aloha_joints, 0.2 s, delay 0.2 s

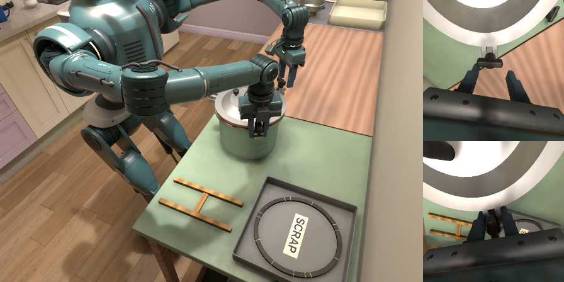R joints 98 15 -106 81 -80 78 124, 503 -40 920, 1 -1 -100, 87 50 0, 29. L joints 99 42 -101 89 97 -86 90, 512 219 952, 0 0 -100, -69 72 1, 51. Torso joints 375. Base. Camera 671 -633 1486, -34 63 -70, 90 44 -5
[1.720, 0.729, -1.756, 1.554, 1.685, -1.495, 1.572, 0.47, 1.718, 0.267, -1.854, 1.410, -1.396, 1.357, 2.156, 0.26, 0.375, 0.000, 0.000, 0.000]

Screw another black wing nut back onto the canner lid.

[1.724, 0.734, -1.747, 1.681, 1.676, -1.493, 1.694, 0.47, 1.717, 0.266, -1.854, 1.409, -1.395, 1.358, 2.154, 0.00, 0.375, 0.000, 0.000, 0.000]
